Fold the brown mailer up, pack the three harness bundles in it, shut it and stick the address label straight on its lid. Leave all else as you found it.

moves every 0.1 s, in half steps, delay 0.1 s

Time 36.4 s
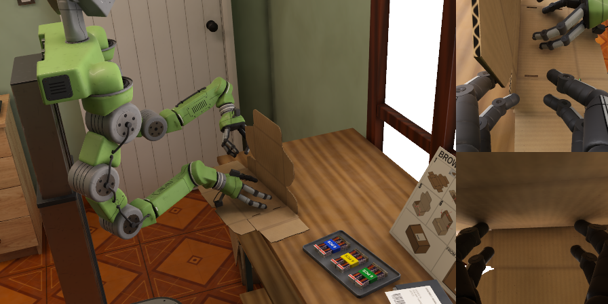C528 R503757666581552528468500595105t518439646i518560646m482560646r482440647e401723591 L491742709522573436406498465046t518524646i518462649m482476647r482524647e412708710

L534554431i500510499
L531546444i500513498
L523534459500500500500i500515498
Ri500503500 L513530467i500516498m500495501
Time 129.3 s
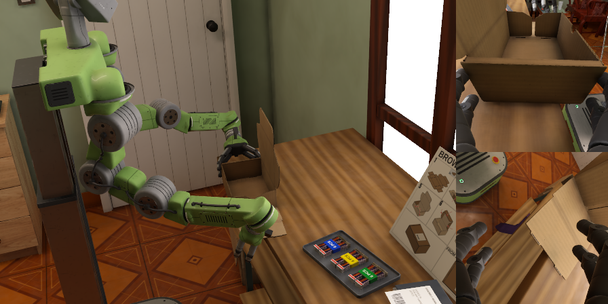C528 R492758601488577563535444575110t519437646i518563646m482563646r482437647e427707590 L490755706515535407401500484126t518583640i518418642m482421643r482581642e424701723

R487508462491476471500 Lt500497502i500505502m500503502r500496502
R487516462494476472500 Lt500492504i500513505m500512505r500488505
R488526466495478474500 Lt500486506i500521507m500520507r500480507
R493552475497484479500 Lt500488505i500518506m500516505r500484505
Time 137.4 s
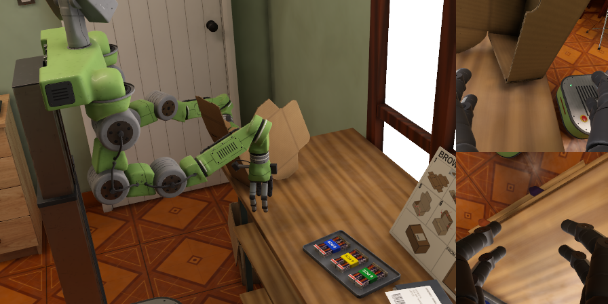C528 R505746638500600501530499596085t519449647i518550647m482550647r482450647e436701609 L483749727514553416401501484126t519574646i518423644m482424645r482577644e419693728

R508484490503536501500t500481499i500519499m500519499r500481499 L488462521524502504500t500497500i500510501m500509501r500491501
R508484490502536499500t500483498i500518498m500519498r500481498 L492470515517502503500t500499500i500512500m500512500r500488500
R507484490502536499500t500484496i500518495m500518495r500482495 L494482507510502502500t500498500i500512500m500512500r500487500
R507484490500536500500t500484492i500517491m500517491r500483491 L496492502t500494500i500512500m500512500r500488500
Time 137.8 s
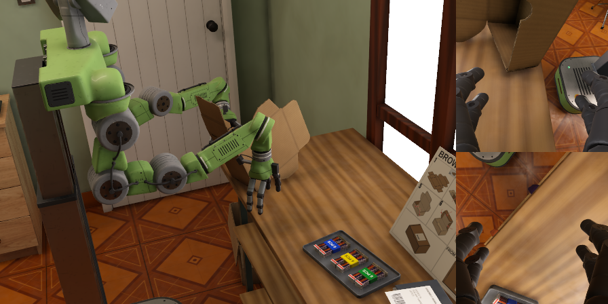C528 R507743636500600503555498584126t519426646i518573646m482574646r482426646e437698608 L480742732512566426401500485115t519569646i518437647m482438647r482563646e417689726

R507484490500536500500t500484490i500518489m500518489r500482489e511502499 Lt500490500i500512500m500512500r500487500e496546495
R505486491502534499500t500483487i500518488m500518488r500482488 L499498498500500500500t500490500i500512500m500512500r500487500
R503488492503528501500t500488490 Lt500490500i500512500m500512500r500487500e496548495
R504490494501522502500 Lt500491500i500512500m500512500r500487500
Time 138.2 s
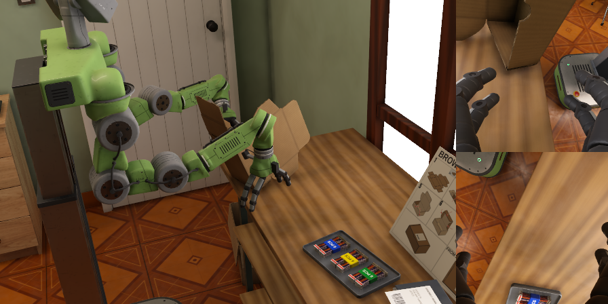C528 R508740635500600503574497567126t519406633i518594634m482594634r482406634e438697608 L480742732511567426401500485090t519558647i518452646m482452647r482548646e417688726

R502494495500514500500i500503498 Lt500491500i500512500m500512500r500488500
Lt500491500i500510500m500510500r500495500
R497498499 Lt500490500i500505500m500505500r500495500
Lt500490500i500504500m500503500r500496500
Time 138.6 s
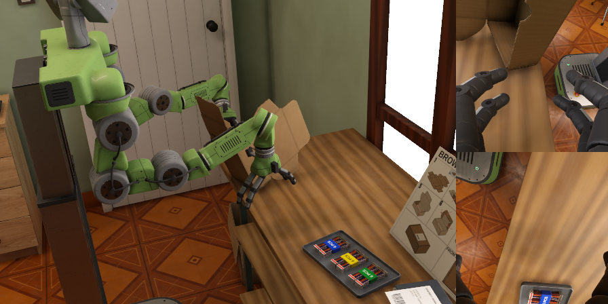C528 R509739634500600504580498560126t519402629i518597632m482597632r482403632e438696608 L480742732511567426401500485066t519546647i518464647m482465647r482537646e417688726

Lt500489500i500502500m500502500
Lt500497499i500507499m500507499r500494499
Lt500490498i500518496m500519496r500482496
R499496498 L497496499t500497500i500499500m500499500r500501500
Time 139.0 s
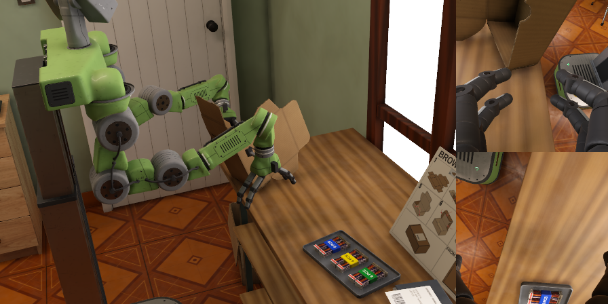C528 R509739634500600504580498560126t519402629i518598632m482597632r482403632e438696608 L480742732511567426401500485051t519536646i518469646m482469646r482531646e417688726

R499486498e503486501 L497486499i500495501r500505501e500490500
R499470498e503472501 L499472498m500490502e500476500
R497458499e503462501 L499458498e502462499
R497448499e503454501 L497448497e500454500
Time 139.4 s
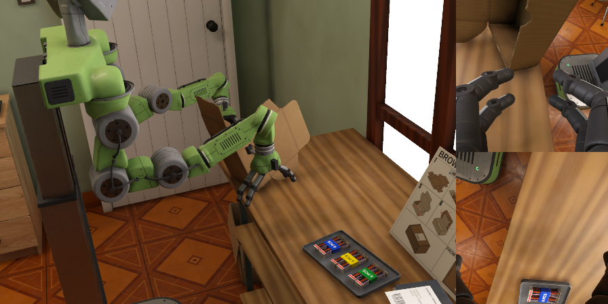C528 R509735634500600503580498560126t519402629i518598632m482597632r482403632e438691608 L480738732511567426401500485049t519533646i518468646m482468646r482532646e417683726

R497448499e503452501 L497446497e500452500
R499452498e503454501 L499450498e503454501
R498458496e503456501 L499456498e503456501
R499456498e503456501 L499456498e503456501
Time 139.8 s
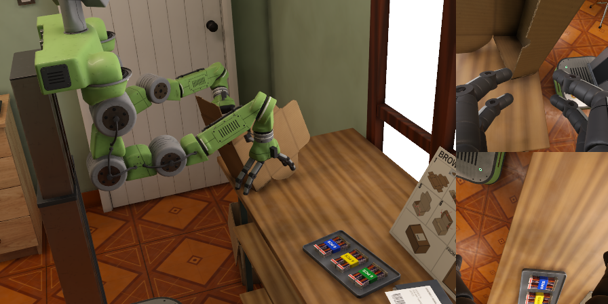C528 R509724634500600504580497560126t519402629i518598632m482597632r482403632e438681608 L480727732511567426401500485049t519533646i518468646m482467647r482533646e417673726

R497454499e503456501 L499454498e500456500
R497456499e503458501 L497456499e500458500
R498460496e503460501 L497458497e500460500
R498460496e503460501 L497458497e503460501
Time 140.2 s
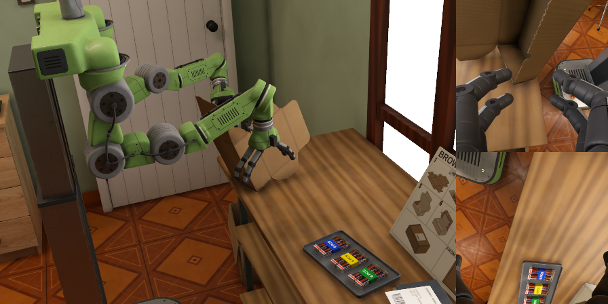C528 R509715634500600504580498560126t519402629i518598632m482597632r482403632e438671608 L480718732511567426401500485049t519533646i518468646m482467647r482533646e417664726

R499458498e503458501 L499458498e503458501
R497464499e503462501 L499464498e503462501
R497478499e501474502 L499476498e503474501
hold
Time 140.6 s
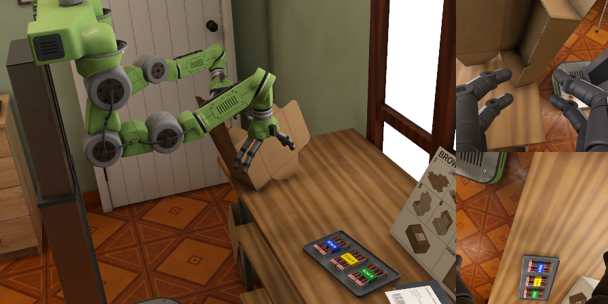C528 R509707634500600503580498560126t519402629i518598632m482597632r482403632e438664608 L480710732511567426401500485049t519533646i518468646m482467647r482533646e417656726

hold
R499498498
hold
hold
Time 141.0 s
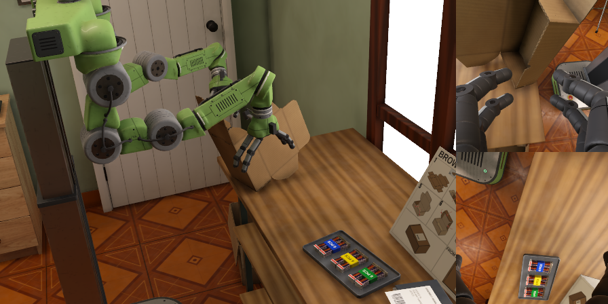C528 R509707634500600504580498560126t519402629i518598632m482597632r482403632e438664608 L480710732511567426401500485049t519533646i518468646m482467647r482533646e417656726

R497496499500508500500t500499499i500502498m500503498r500497498
R497496503500518500500e506506504 Le503498501
R498496505500526500500m500503498
R500494509500532500500i500503498e507506506 Le503498501
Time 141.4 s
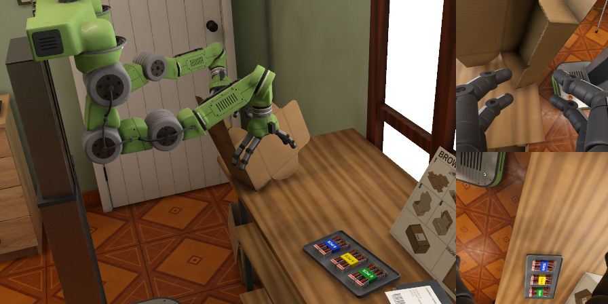C528 R509706635501600503586498551126t519401628i518597632m482599631r482401631e438664608 L480710732511567426401500485049t519533646i518468646m482467647r482533646e417656726

R500494509501536502500e507502506
R500494509501538502500e506498504
R499494507500538500500e504498505
R499492507500538500500
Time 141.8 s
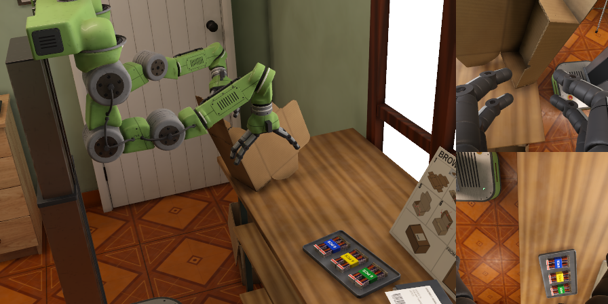C528 R509705637501600503597499525126t519401628i518599631m482599631r482401631e439664609 L480710732511567426401500485049t519533646i518468646m482467647r482533646e417656726

R498492510500538500500
R498494510500536500500e504494505
R498494510500536500500e507502506
R500494509501538502500e507500506
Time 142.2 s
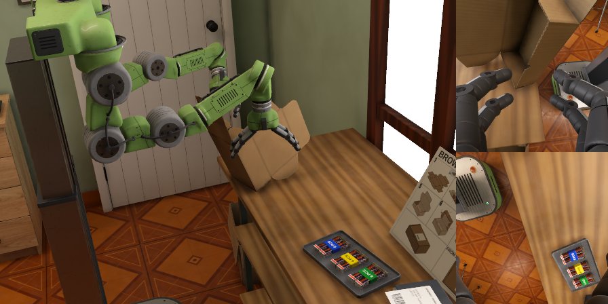C528 R509704640501600502600499497126t519401628i518599631m482599631r482401631e440663611 L480710732511567426401500485049t519533646i518468646m482467647r482533646e417656726

R500494509503538501500e506496504
R499494507500536500500e504494505
R499494507500536500500
R500492509500538500500e507496506
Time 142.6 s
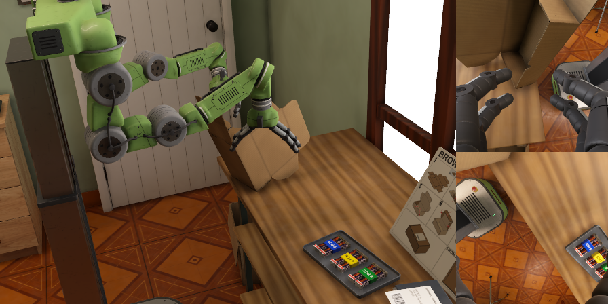C528 R510703642501600502595500469126t519401628i518599631m482599631r482401631e440662611 L480710732511567426401500485049t519533646i518468646m482467647r482533646e417656726

R498494510500538500500e507498506
R498494510500538500500e505496506
R500492509501538502500e507496506
R498494510501536502500e507498506
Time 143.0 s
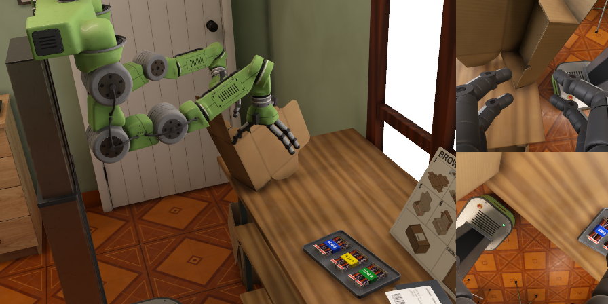C528 R510702644501600502582500443126t519401628i518599631m482599631r482401631e441661613 L480710732511567426401500485049t519533646i518468646m482467647r482533646e417656726

R496494511500536500500
R495494513500536500500
R490494520500536500500e502492510
R483494530500532500500e500498513
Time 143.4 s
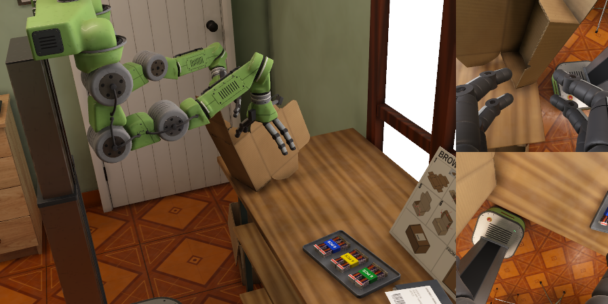C528 R509701648501600501564500423126t519401628i518599631m482599631r482401631e441659614 L480710732511567426401500485049t519533646i518468646m482467647r482533646e417656726

R468494546500520500500e495500518
R456496558501506502500e490498522
R451496565499500503500
R451496565
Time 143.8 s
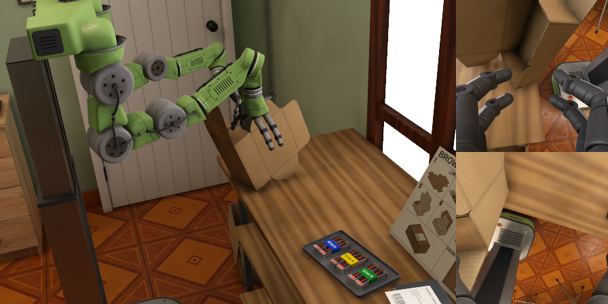C528 R501700660500600501557500418126t519401628i518599631m482599631r482401631e439659618 L480710732511567426401500485049t519533646i518468646m482467647r482533646e417656726

R451496565
R451496565501500502500
R452496564499500503500
R453498561
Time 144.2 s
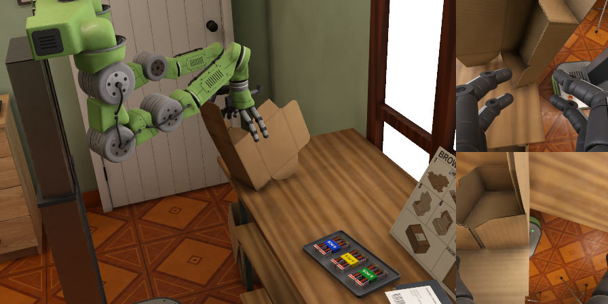C528 R491700674500600499557500418126t519401628i518599631m482599631r482401631e436656624 L480710732511567426401500485049t519533646i518468646m482467647r482533646e417656726

R461506553501500502500
R467516544502500504500e500506524
R474522534500500504500e501510522
R478520528e501504517
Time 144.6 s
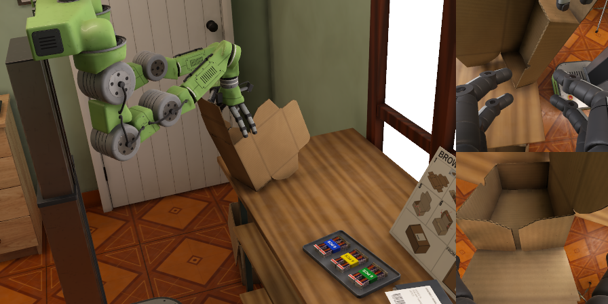C528 R484703685497600499557500418126t519401628i518599631m482599631r482401631e435656629 L480710732511567426401500485049t519533646i518468646m482467647r482533646e417656726

R487512515
hold
hold
hold
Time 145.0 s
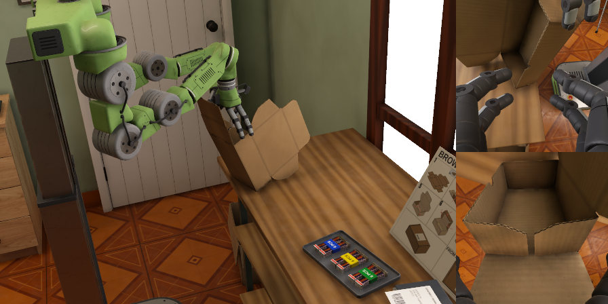C528 R482705687497600499557501418126t519401628i518599631m482599631r482401631e435656630 L480710732511567426401500485049t519533646i518468646m482467647r482533646e417656726

hold
hold
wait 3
R498510496498500501500
R498522496
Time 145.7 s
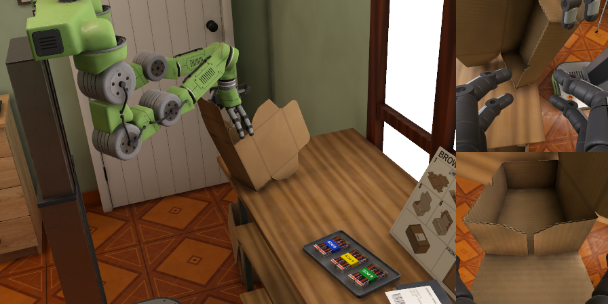C528 R482705687497600499557501418126t519401628i518599631m482599631r482401631e435657630 L480710732511567426401500485049t519533646i518468646m482467647r482533646e417656726

R498526496499500503500
R499522498499500503500
R497512499
R497504497
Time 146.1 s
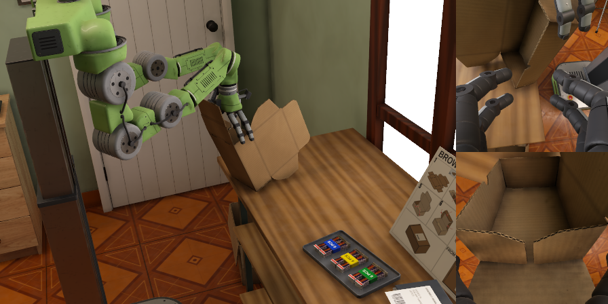C528 R482710687495600497557501418126t519401628i518599631m482599631r482401631e436658630 L480710732511567426401500485049t519533646i518468646m482467647r482533646e417656726

hold
Rt500503503i500497502m500497502r500503502
Rt500509508i500491506m500491506r500509506
R499498498t500512510i500487508m500487508r500513508
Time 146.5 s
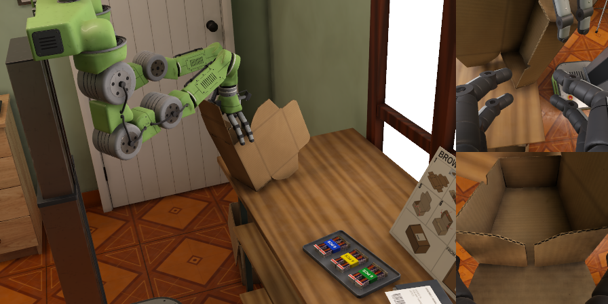C528 R482710687495600497557501418126t519403630i518598631m482598631r482402632e435659630 L480710732511567426401500485049t519533646i518468646m482467647r482533646e417656726

Rt500512510i500488508m500488508r500512508
Rt500512508i500491506m500491506r500509506
Ri500489507m500489507r500511507
Rt500504502i500493504m500494503r500506503
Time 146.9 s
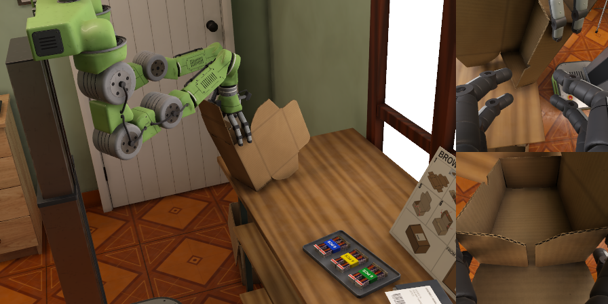C528 R482710687495600498557501418126t519415640i518587639m482585640r482415640e435658630 L480710732511567426401500485049t519533646i518468646m482467647r482533646e417656726

Rt500504501i500490504m500494502r500507502
Ri500492503r500506502
Rt500505502i500492503m500494502r500508503
Rt500505503i500492504m500493503r500510504
Rt500506503i500491504m500491504r500512505
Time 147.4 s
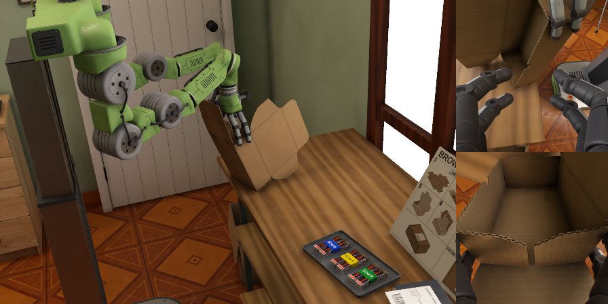C528 R482710687495600498557501418126t519417641i518582641m482581642r482418641e435658630 L480710732511567426401500485049t519533646i518468646m482467647r482533646e417656726

Rt500506503i500490504m500490504r500513505
Rt500507503i500488505m500488505r500515506
Rt500508503i500487505m500486505r500516506
Rt500509504i500486506m500485506r500518507
Rt500509504i500485506m500483506r500520507
Rt500510504i500484506m500481506r500522507
Rt500511505i500483507m500480507r500523508
Rt500512505i500482507m500478507r500524508
R500502496498498501500t500513505i500480507m500476507r500526508
R500500496498496501500t500514505i500479507m500475507r500528508
R501500497500494500500t500515506i500478508m500473508r500530509
R504500498500492500500t500516506i500477508m500472508r500532509
